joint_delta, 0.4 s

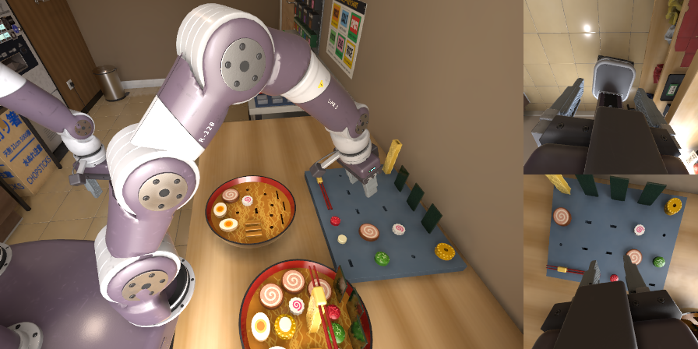R joints 53 25 8 99 -10 24 14, 348 -601 147, 19 -37 -91, -86 -51 3, 45. L joints -21 6 28 116 0 31 21, 341 77 78, 0 0 -100, 0 -100 0, 94. Torso joints 623. Base. Camera -128 -409 594, 74 9 -67, 9 -100 -3

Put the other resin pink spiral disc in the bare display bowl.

R485577503401368555792500 B500500500
